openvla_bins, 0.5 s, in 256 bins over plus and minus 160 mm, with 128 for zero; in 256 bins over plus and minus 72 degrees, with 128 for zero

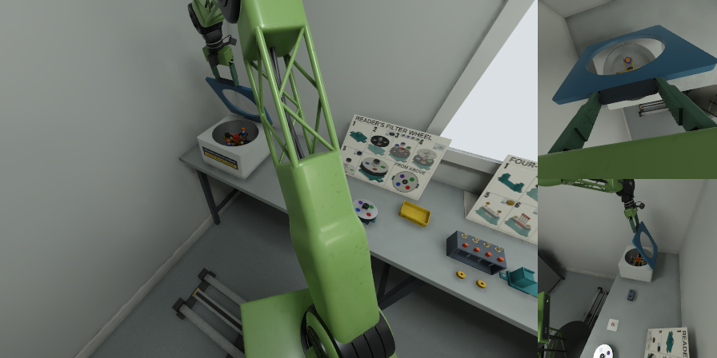R -182 -428 910, 13 52 85, 86 37 -36, 90. Base. Head -12 46. Camera 794, 0 -69 -72

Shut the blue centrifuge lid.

92 215 134 116 123 133 206 128 128 128 128 128
